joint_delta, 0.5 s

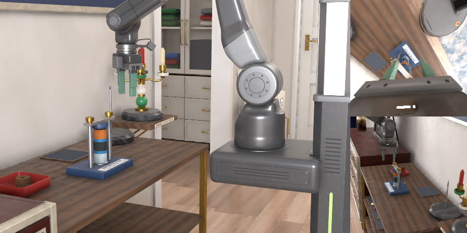R joints -6 27 94 0 58 127, 520 -20 258, 0 0 -100, -86 52 0, 60. Torso joints 438. Base. Camera -297 1435 476, 40 -90 -18, -91 -41 0

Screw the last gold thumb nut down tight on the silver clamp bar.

done
